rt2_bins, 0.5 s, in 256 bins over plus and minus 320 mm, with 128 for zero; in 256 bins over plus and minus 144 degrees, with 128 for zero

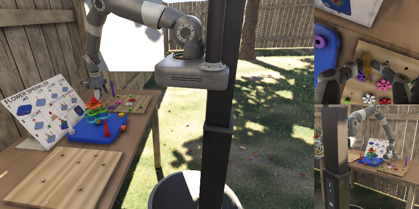R 657 -109 56, 0 0 -100, 42 -91 0, 17, tips 0 -21 176, 30 125 157, 0 19 178, -30 125 157. Base. Camera -104 833 559, 32 -84 -43, -94 -33 -5

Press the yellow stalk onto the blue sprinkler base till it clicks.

0 128 128 128 128 128 128 255 128 137 123 128 125 130 128 114 120 128 126 130 128 128 128
